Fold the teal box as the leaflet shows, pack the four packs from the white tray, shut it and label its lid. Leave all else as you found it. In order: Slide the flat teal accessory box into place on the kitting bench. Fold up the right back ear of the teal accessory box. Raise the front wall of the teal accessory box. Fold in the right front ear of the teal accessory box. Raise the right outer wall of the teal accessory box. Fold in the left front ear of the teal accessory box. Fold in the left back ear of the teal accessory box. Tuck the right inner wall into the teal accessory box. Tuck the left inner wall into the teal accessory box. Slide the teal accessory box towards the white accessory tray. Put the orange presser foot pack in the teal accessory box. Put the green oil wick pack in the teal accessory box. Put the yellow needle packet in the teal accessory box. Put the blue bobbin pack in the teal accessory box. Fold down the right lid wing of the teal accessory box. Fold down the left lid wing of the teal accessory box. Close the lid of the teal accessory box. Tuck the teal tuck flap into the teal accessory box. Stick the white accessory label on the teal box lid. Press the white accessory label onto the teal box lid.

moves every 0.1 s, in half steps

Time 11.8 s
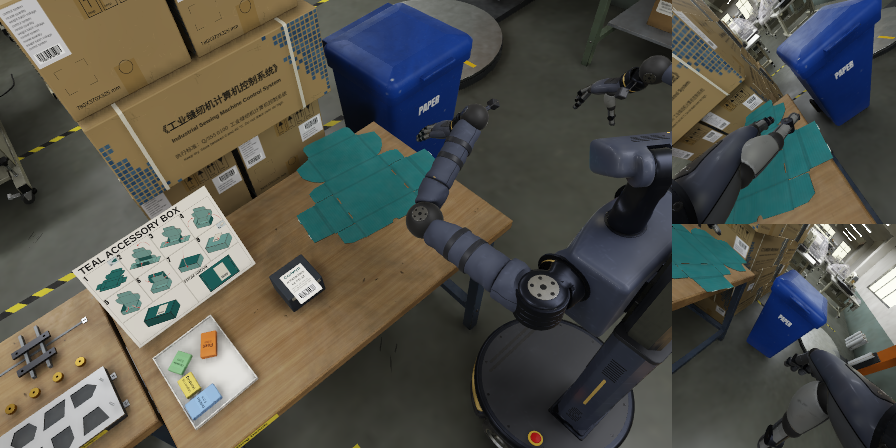C552 R664762533500600500439500579096t515488623i521606624m504606625r487607622l472604602e735699458 L551767517500600500561500421034t568404578i526359600m504352607r483361604l463381590e524744433

Lt490494498i501503503m501503502r499496496l498500500
Lt495506509i502510509m501547523r500516512l500506505
Lt490514516i502520515m501597505r504571520l505541517
Lt482519517i502524516m501599458r507601485l514575497
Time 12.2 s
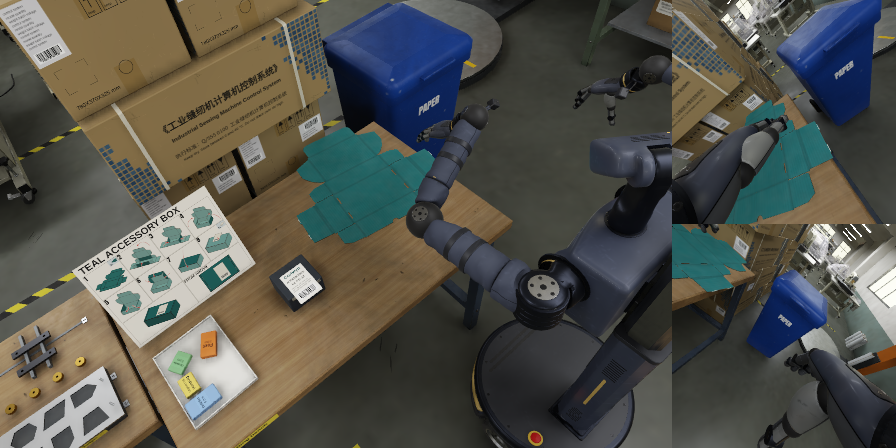C552 R664762533500600500439500579096t515488623i521606624m504606625r487607622l472604602e735699458 L551767517500600500561500421004t555404584i528370610m505401626r483383616l463393599e524744433

Lt477516511m501559439r507579447l516571462
Lt484511505i500512506r503535446l505540453
Lt493502498m500500486l505507469
Lt499503500m500499496r500500493l503499491
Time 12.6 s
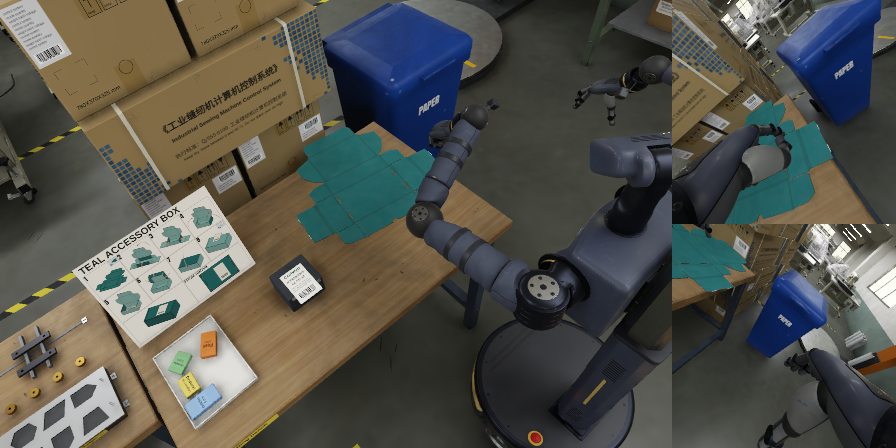C552 R664762533500600500439500579096t515488623i521606624m504606625r487607622l472604602e735699458 L551767517500600500561500421000t533420594i529389621m506460566r490463564l477464559e524744433

Lr500499494l501499495
Rt515509502i501506498m500502500 Lm500500499
Rt545536498i502518491m500514497r499507498l499501499 Lr500500498
Rt559566481i504527484m500523494r498516493l497504498 Lr500500499
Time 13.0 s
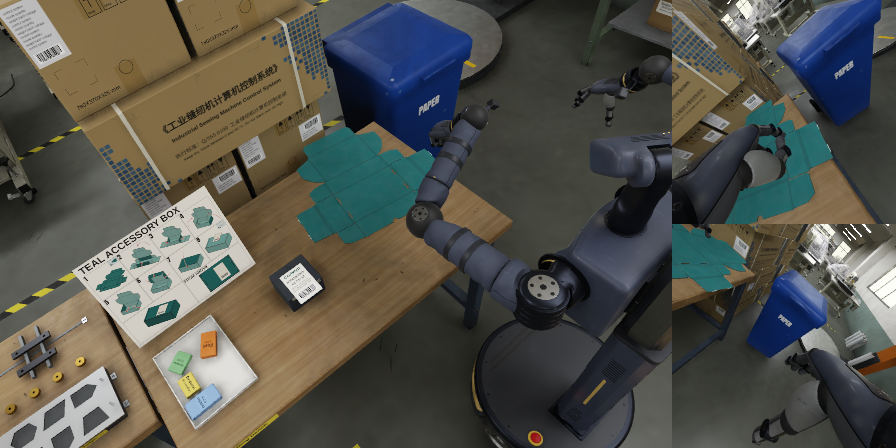C552 R664762533500600500439500579096t534499625i522612622m504611625r487608621l472604602e735699458 L551767517500600500561500421000t533422595i529390621m506460564r490463559l478463554e524744433

Rt540585461i504530477m500535485r496530483l493511492
Rt500581454i503519483m501528484l490519483
Rt480552469i502508491m501521484r497519484l492513488
Rt481523487i501502497m500509492
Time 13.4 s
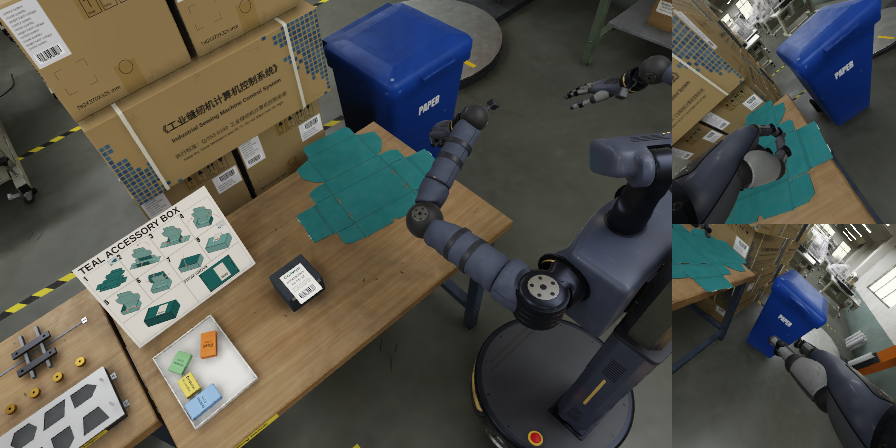C552 R664762533500600500439500579033t568596578i526640600m505648607r483639604l463619590e735699458 L551767517500600500561500421000t533422595i529390621m506460564r490463558l478463554e524744433

Rt490505500i501498503m500497503r499505495l498500500
Rt494494509i502492508m500452523r501479515l500494505
Rt489487515i502479517m500403505r505425518l505459517
Rt482481515i502475517m501401457r507398481l514425497
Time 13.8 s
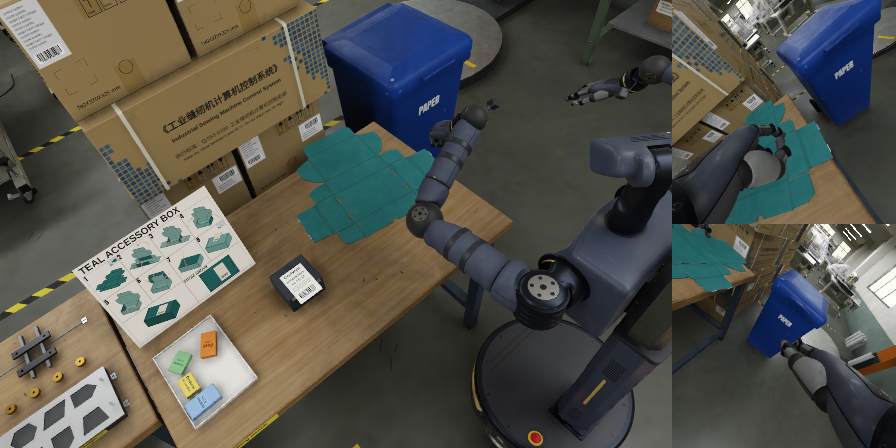C552 R664762533500600500439500579004t554595585i528631609m504598627r484613618l463607599e735699458 L551767517500600500561500421000t533422595i529390621m506460564r490463558l478463554e524744433

Rt479484509m502442438r506424444l516429462
Ri500489505r503469448l504461453
Rt493497499i500495502m500500486r501497476l506493468
Rt498497501m500500496r500500493
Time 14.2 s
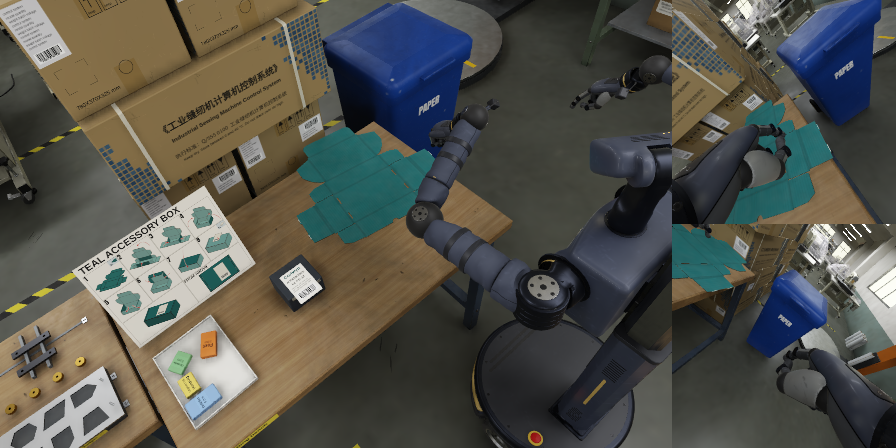C552 R664762533500600500439500579000t533580594i529611621m506540565r490536564l477537559e735699458 L551767517500600500561500421000t533422595i529390621m506460564r490463558l478463554e524744433

Rt500498502r500501495l501501495
Rt500498501 L493498504502500499500
Rt500499500r500501498 L476490514505498497500e499508498
Re500500500 L448482525510496497500e494516494
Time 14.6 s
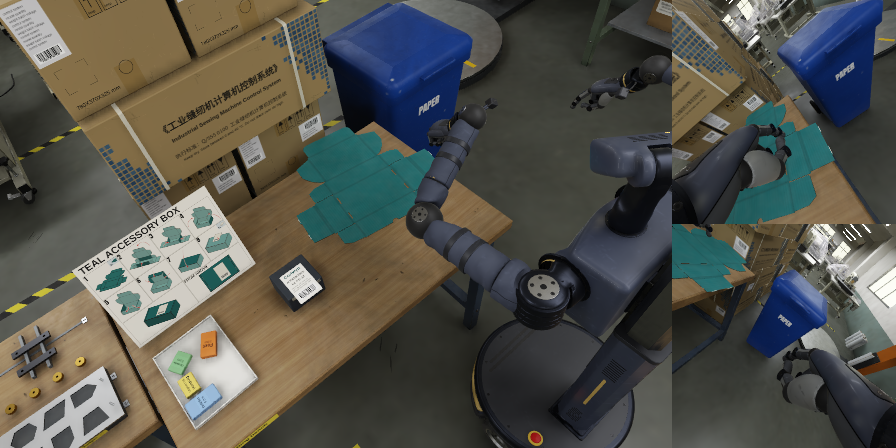C552 R664762533500600500439500579000t533578594i529610621m506540564r490537559l478538554e735698459 L549766518501600502561501421000t533422595i529390621m506460564r490463558l478463554e523745432

L419480535516494496500e491522492
L381482538518490495500e487532485
L348486532519486496500e488540484
L316504517519482501500e484546477
